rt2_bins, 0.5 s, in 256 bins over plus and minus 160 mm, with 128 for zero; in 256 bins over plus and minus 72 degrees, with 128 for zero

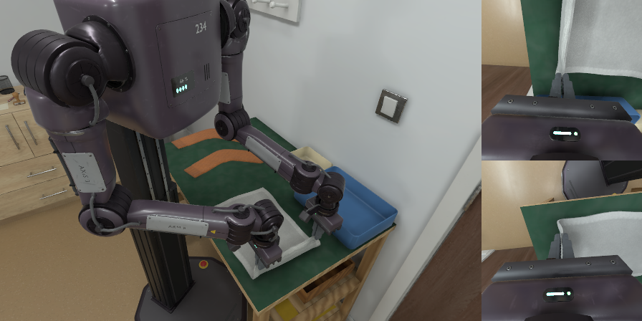R 334 -12 66, -3 2 -100, -88 47 4, 3. L 437 174 66, -3 2 -100, -88 47 3, 2. Base. Camera 532 -451 803, -41 68 -61, 85 52 1

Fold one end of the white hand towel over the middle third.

0 59 160 137 127 126 128 241 56 162 138 126 126 128 255 128 128 128
